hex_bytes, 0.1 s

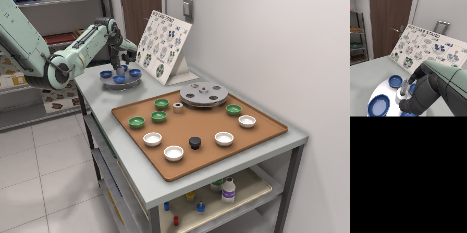R -259 454 1246, -24 94 25, 64 -3 77, 32, tips 19 21 149, 19 92 150, 8 52 88, -13 49 78. Base. Camera 562, -2 51 86, 100 3 0

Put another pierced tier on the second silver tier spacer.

70B83C7A07FE8098299977FF7D8800800830800800800800800800800800800800
